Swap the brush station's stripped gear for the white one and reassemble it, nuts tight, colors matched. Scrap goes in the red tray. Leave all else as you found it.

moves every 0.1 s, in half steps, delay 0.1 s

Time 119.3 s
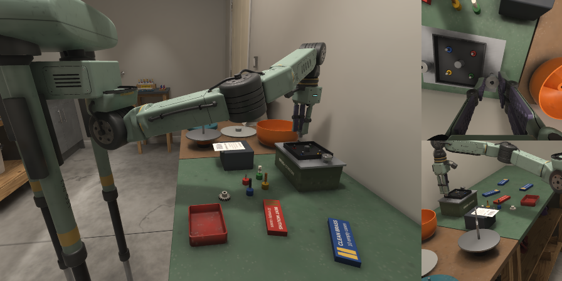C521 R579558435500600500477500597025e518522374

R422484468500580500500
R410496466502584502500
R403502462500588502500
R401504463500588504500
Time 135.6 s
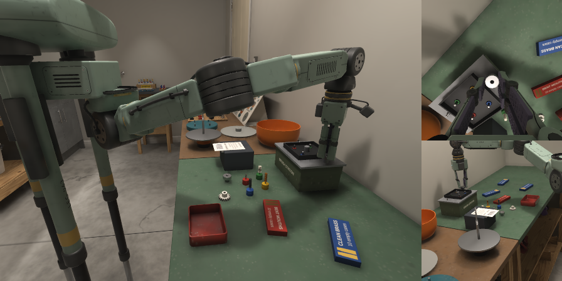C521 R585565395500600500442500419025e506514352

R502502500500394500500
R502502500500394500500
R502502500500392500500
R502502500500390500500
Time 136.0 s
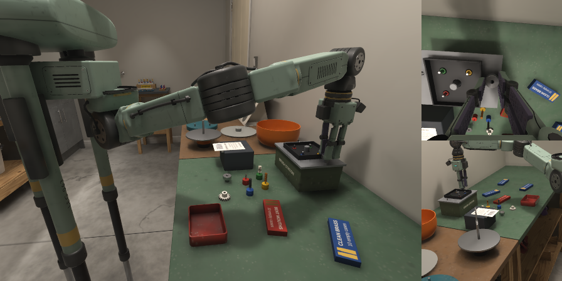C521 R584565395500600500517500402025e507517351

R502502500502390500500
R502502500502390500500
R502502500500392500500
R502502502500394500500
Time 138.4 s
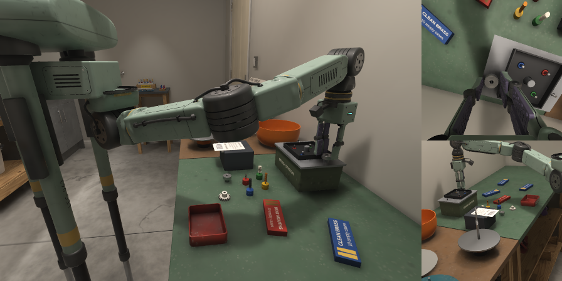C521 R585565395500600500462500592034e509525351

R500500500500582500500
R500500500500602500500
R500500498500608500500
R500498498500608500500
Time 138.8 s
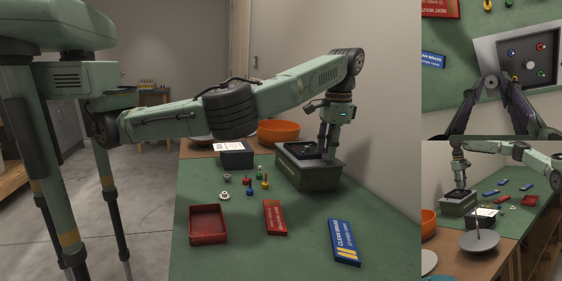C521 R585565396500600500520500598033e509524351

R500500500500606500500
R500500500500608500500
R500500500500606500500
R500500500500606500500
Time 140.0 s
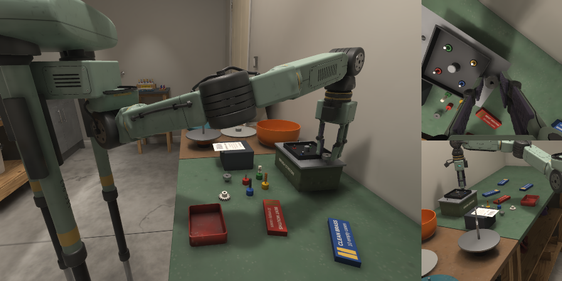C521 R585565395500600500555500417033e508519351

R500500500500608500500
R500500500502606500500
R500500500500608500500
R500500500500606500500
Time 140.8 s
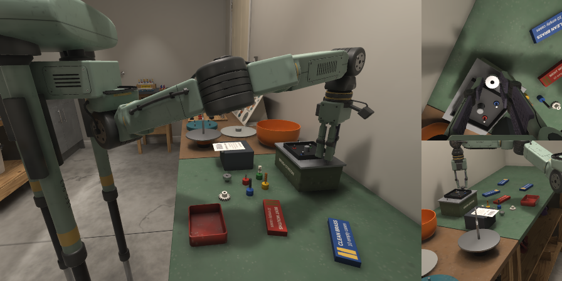C521 R585565395500600500416500446033e506514352

R500500500500604500500
R500498500500606500500
R500500500500600500500
R500500500500566500500
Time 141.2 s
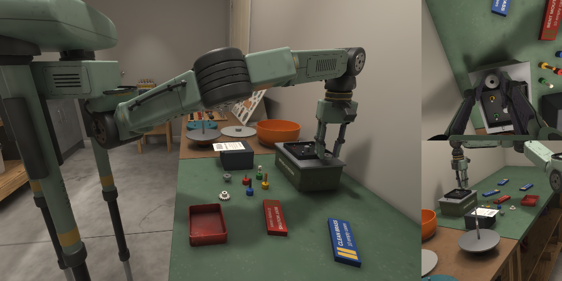C521 R585565395500600500402500520033e505510353

hold
hold
R500500500500500500485
hold
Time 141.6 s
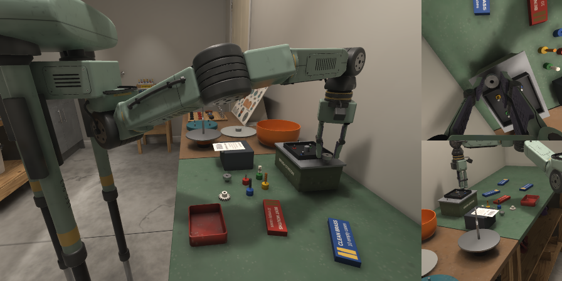C521 R585565395500600500407500538033e505509353

hold
hold
hold
hold
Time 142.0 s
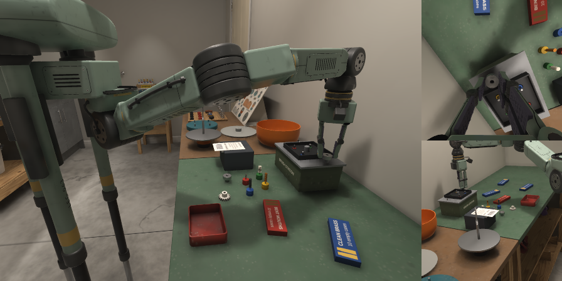C521 R585565395500600500408500538026e505509353

R500500500500492500500
R500500500500456500490
R500500500500416500500
R500500500500398500500
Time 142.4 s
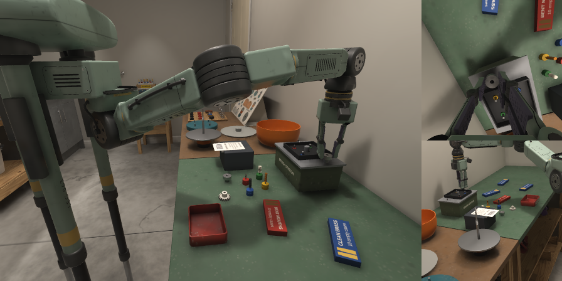C521 R585565395500600500403500526026e505509353

R500500500500394500500
R500500500500394500500
R500500500500394500500
R500500500500392500500
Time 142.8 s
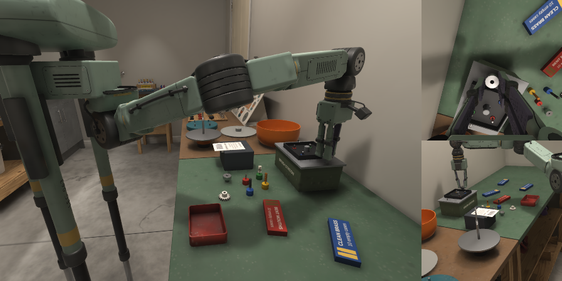C521 R585565395500600500418500443025e506513352

R500500500500392500500
R502500500500392500500
R502500500500392500500
R502500500500394500500
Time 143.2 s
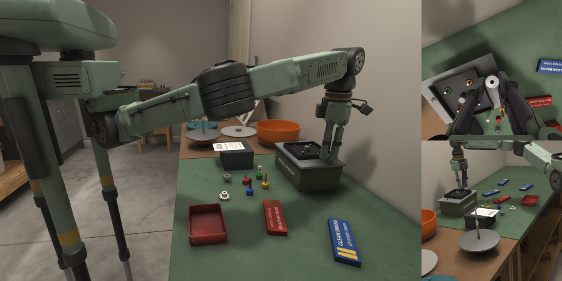C521 R584565395500600500482500402025e507516351

R502500500500392500500
R502500500500392500500
R502500500502394498500
R502500500502394498500
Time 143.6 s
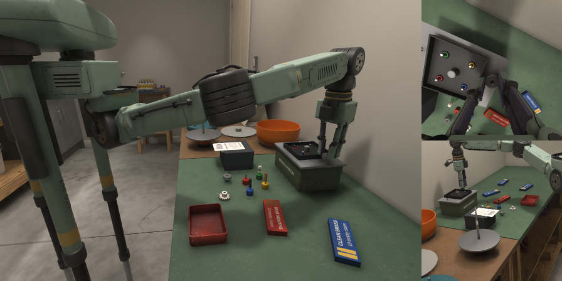C521 R584565395499600499557500418025e508518351

R502500500500392500500
R502500502500394500500
R502500502500394500500
R502500502502392500500
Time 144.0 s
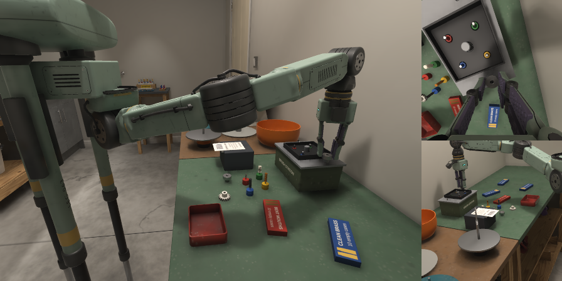C521 R584565395500600499596500472025e508521351

R502502502502392500500
R502502502500394500500
R502502502500394500500
R502502502500392500500
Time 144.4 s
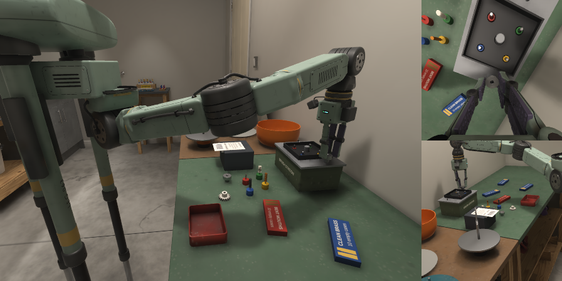C521 R585565395500600500583500556025e508522350

R502502502500392500500
R500502502500390500500
R500502502500392500500
R500502502500394500500
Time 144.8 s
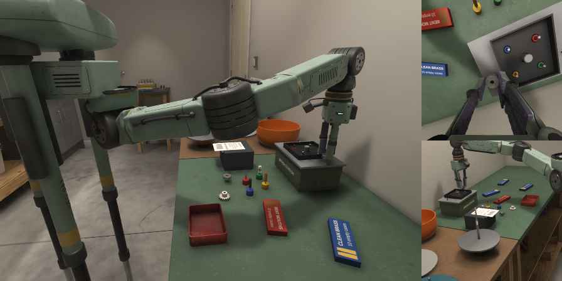C521 R585565395500600500518500598025e509524350

R500502502500400500500
R500502502500438502500
R500502502500476502500
hold
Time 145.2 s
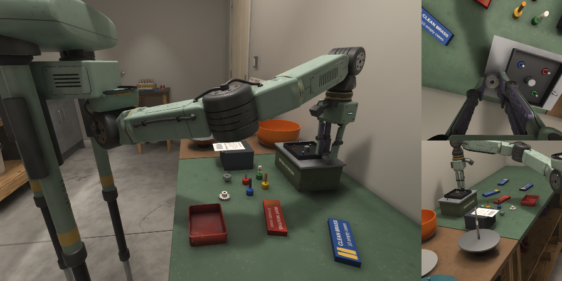C521 R585565395500600500463500593025e509525351

hold
R500502502500500500510
R500502502500500500508
hold
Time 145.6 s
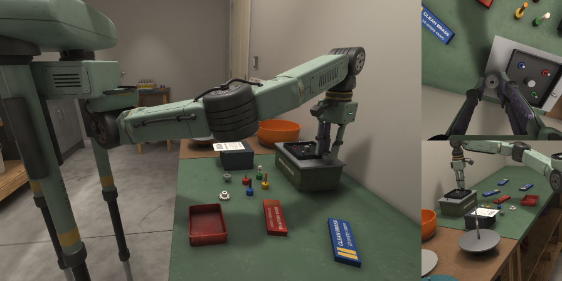C521 R585565395500600500461500592028e509525351

hold
R500500500502508500500
R500500500500544500500
R500500500500584500500
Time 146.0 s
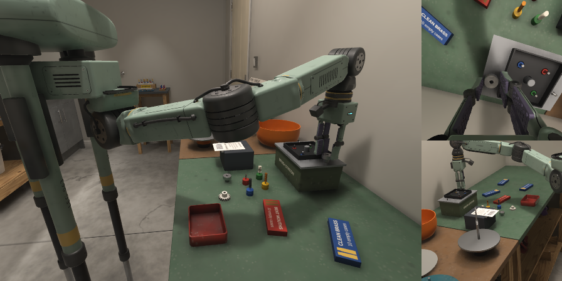C521 R585565395500600500466500594034e509525351

R500498500500604500500
R500498498500608500500
R500500498500604500500
R500500500500606500500
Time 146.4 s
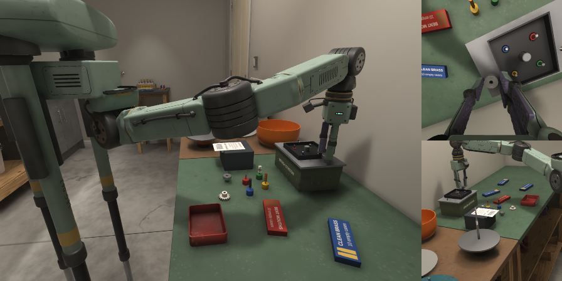C521 R585565395500600500530500595034e509524351

R500500500500606500500
R500500500500606500500e500500500
R500500500500606500500
R500500500500608500500
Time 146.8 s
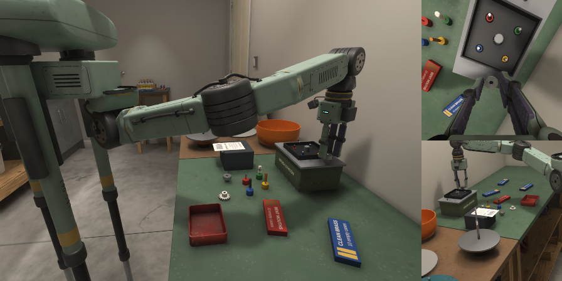C521 R585565395500600500593500538034e509523351

R500498500500606500500
R500500500500604500500
R500500500500606500500
R500500500500606500500
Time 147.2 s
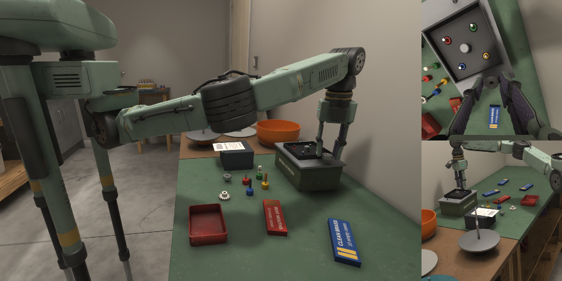C521 R585565395500600500592500461034e508521351

R500500500500606500500
R500500500500600500484
R500498500500564500500
R500500500500526500500
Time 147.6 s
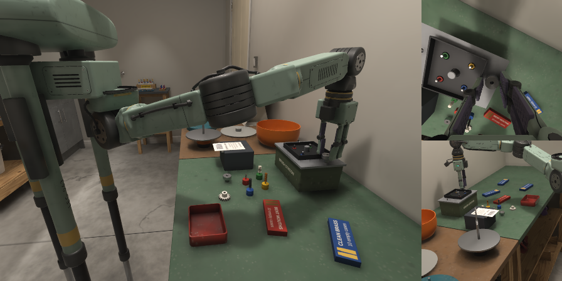C521 R585565395500600500543500410033e508519351

hold
hold
hold
hold
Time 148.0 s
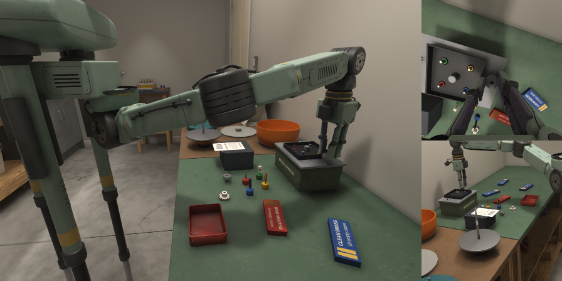C521 R585565395500600500539500408026e508518351

hold
R500502500500492500500
R500502500500456500500
R500502500500414500500
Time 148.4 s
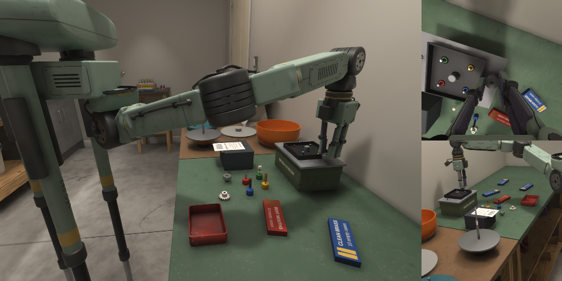C521 R585565395500600500541500409026e508518351

R500502500500396500500
R500502498500390500500
R500502498500388500500
R502502498500388500500
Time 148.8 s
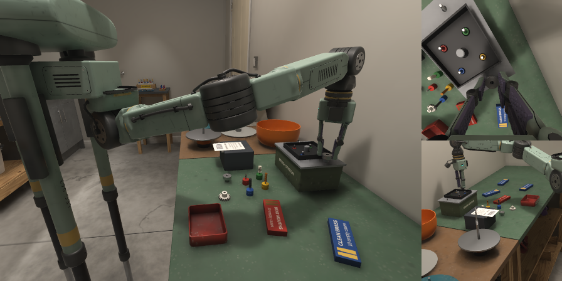C521 R585565396500600500594500465026e508520351

R502502500500390500500
R502502500500390500500
R502502500500392500500
R502502500500388500500
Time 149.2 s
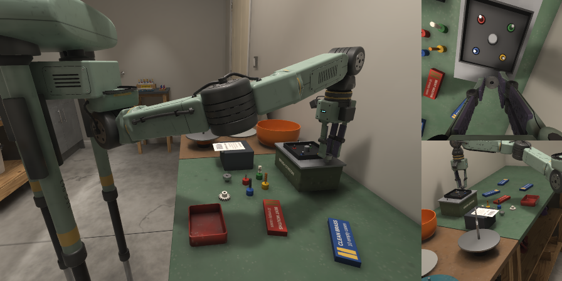C521 R584565395500600500590500543026e509522351

R502500500500386500500
R504498500502386500500
R502496500502386500500
R502494502500396498500
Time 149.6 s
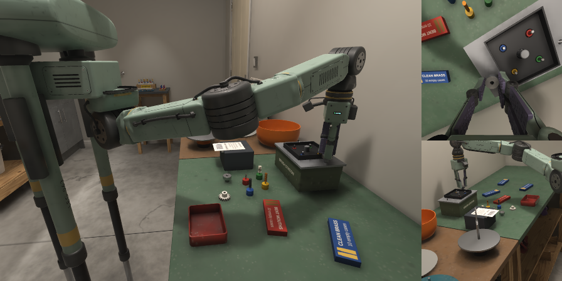C521 R585565395499600500530500595026e509524351

R502494502500434498500
R502496502500474500500
hold
hold
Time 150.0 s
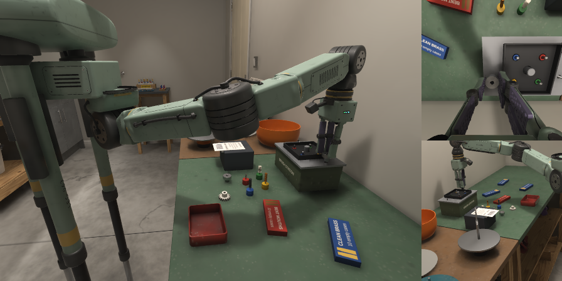C521 R585564395499600500489500599026e509524351

R500474502500514498500
R500454496500530498500
R495454474500556500500e481458494
R490474449500580500500e473462477
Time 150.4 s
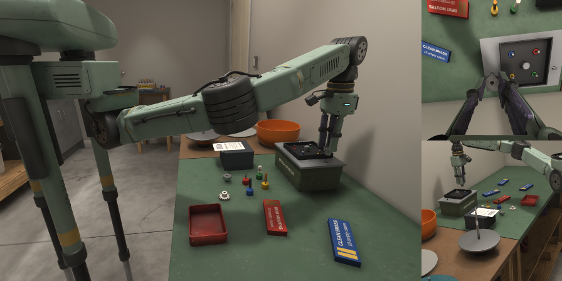C521 R585559395500600500500500600026e509522352

R488498431500594500500e468482461
R488524427502602500500
R489552439502606500500
R493574454500606500500
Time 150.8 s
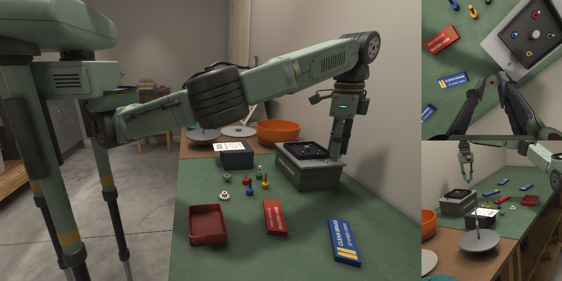C521 R582559380500600500568500573026e503517345

R495592470500598502500
R496598478500584502500
R496590486500554500500
R500570496500522498500
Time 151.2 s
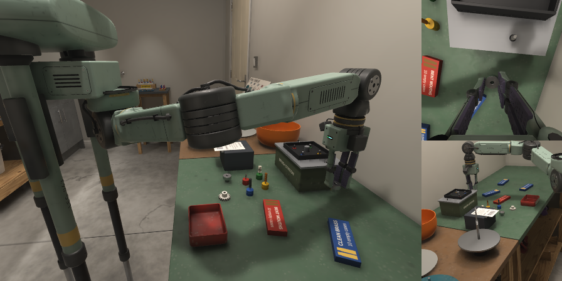C521 R581579374499600500599501515026e500524338

R500552500
R500532500500502500510
R500514500
hold
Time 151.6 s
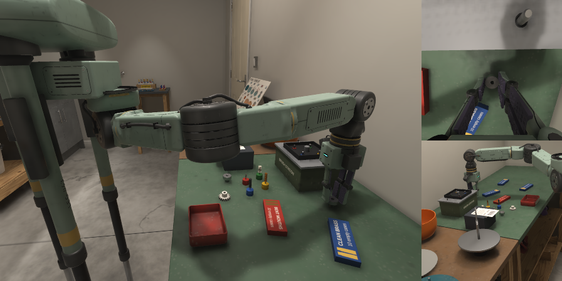C521 R581589374500600500600500509028e499529336

hold
hold
hold
R500476500500504500500
R500448500500510500500
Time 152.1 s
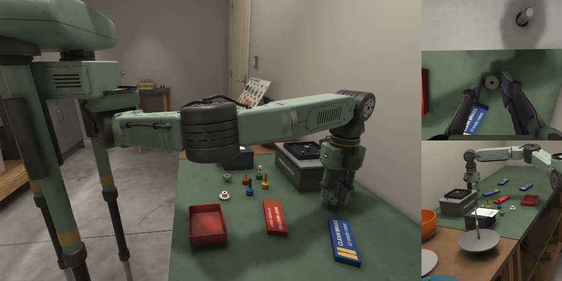C521 R581589374500600500600500509036e499529336

R499420506500520500500
R498404516500532500494
R499398528500538500500
R497410545500540500500
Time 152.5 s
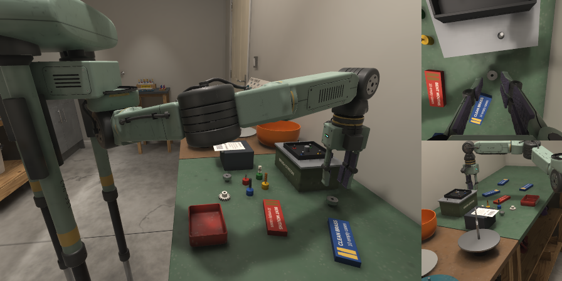C521 R581573376500600500600500495034e499521338

R495436569500542500500
R494460591500542502500
R493482603500538502500
R493494603500536500500
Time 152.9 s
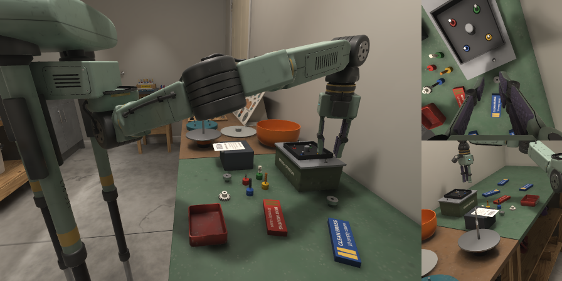C521 R580559387500600500595500468030e502513346

R492500595500534500500
R493500585500530500500
R495508563500522500500
R498514534500514500500
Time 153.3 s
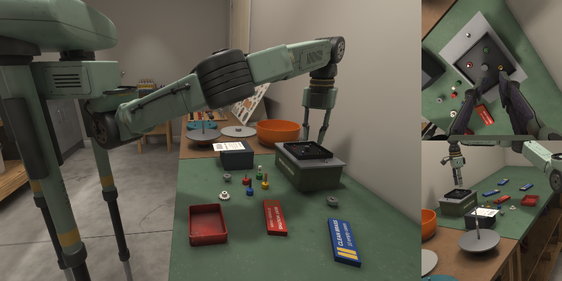C521 R578558410500600500582500443030e507510356

R499514512
hold
R500502502
hold
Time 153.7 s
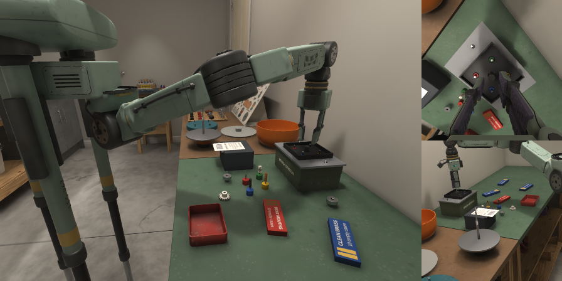C521 R578560415500600500578500438030e509511358

hold
hold
R500518500
R500536500
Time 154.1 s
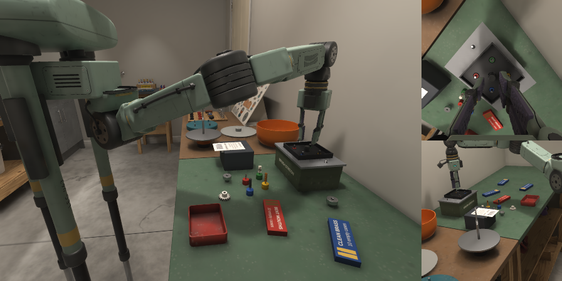C521 R578560415500600500578500438030e509511358

R500542498
R500532498
R500518500
hold
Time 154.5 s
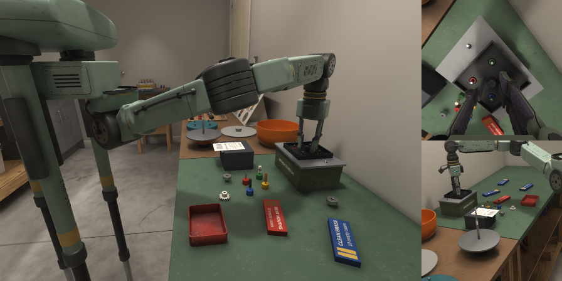C521 R578567415500600500578500438030e509514357

hold
R498500500500500500470
hold
hold
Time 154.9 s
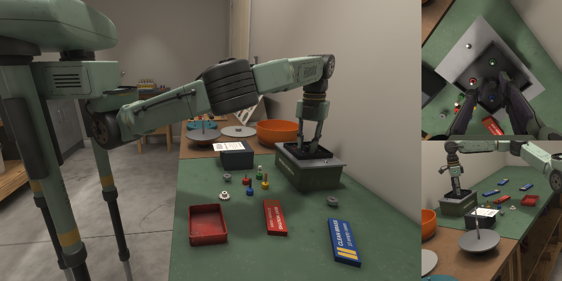C521 R578568415500600500578500438026e509515357

hold
hold
hold
hold
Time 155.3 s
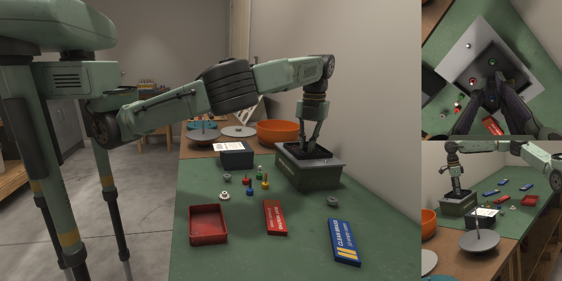C521 R578568415500600500578500438014e509515357

hold
hold
hold
R500472500
R500444496
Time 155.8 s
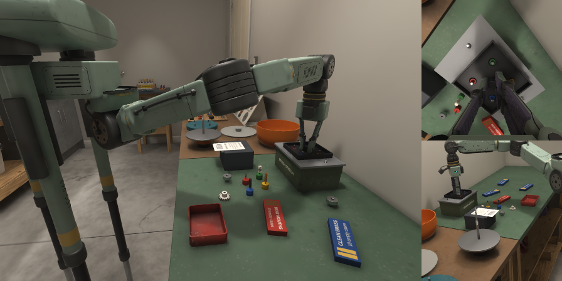C521 R578568415500600500579500438014e509515357

R488418483
R472414467
R453440441
R437476420
